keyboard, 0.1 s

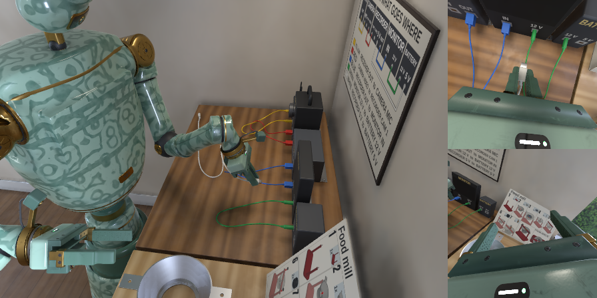R -200 464 324, 99 9 4, 9 -62 -78, 110. L 74 670 697, 46 89 -3, -15 5 -99, 16. Base. Camera 1632, -2 62 79, 100 3 0

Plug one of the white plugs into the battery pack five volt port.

L> f2 s27 x16
